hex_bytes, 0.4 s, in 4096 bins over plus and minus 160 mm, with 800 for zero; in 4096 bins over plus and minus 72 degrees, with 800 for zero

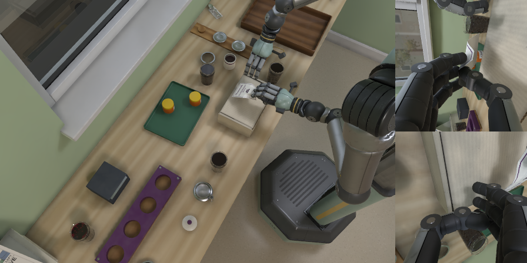R 237 1160 812, -24 87 -44, -43 -50 -75, 0, tips 0 21 107, 23 25 147, 0 25 146, -23 24 146. L 237 1121 684, -84 21 49, 18 98 -11, 0, tips 0 6 144, 23 -1 144, 0 -7 146, -23 -2 146. Base. Camera 1288, 0 91 42, 100 0 0

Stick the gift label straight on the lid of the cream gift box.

800800800800800800FFE8008028118008008008008008008008008007FA92C8147CF7F37FBFFF800800800800800800800800800800800800800800800
